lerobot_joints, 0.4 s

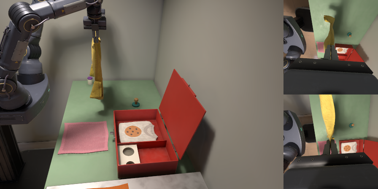R joints -19 32 20 57 -15 95 -55, 487 -23 494, 0 26 -97, 100 0 0, 3. L joints -22 21 -28 60 5 100 87, 485 242 491, 1 -26 -96, 100 1 1, 2. Torso joints 577. Base. Camera 529 -1135 815, 18 84 -51, 98 -16 7
{"right_j1.pos": -18.6, "right_j2.pos": 31.9, "right_j3.pos": 19.9, "right_j4.pos": 57.3, "right_j5.pos": -14.5, "right_j6.pos": 95.0, "right_j7.pos": -55.1, "right_grip.pos": 3, "left_j1.pos": -21.9, "left_j2.pos": 21.3, "left_j3.pos": -28.3, "left_j4.pos": 60.4, "left_j5.pos": 5.3, "left_j6.pos": 99.6, "left_j7.pos": 86.6, "left_grip.pos": 2, "t1.pos": 576.8, "forward.pos": 0.0, "left.pos": 0.0, "turn_left.pos": 0.0}

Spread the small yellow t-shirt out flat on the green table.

{"right_j1.pos": -18.6, "right_j2.pos": 31.9, "right_j3.pos": 19.9, "right_j4.pos": 57.3, "right_j5.pos": -14.5, "right_j6.pos": 95.0, "right_j7.pos": -55.1, "right_grip.pos": 5, "left_j1.pos": -21.9, "left_j2.pos": 21.3, "left_j3.pos": -28.3, "left_j4.pos": 60.4, "left_j5.pos": 5.3, "left_j6.pos": 99.6, "left_j7.pos": 86.6, "left_grip.pos": 3, "t1.pos": 576.8, "forward.pos": -0.1, "left.pos": -0.1, "turn_left.pos": 0.0}
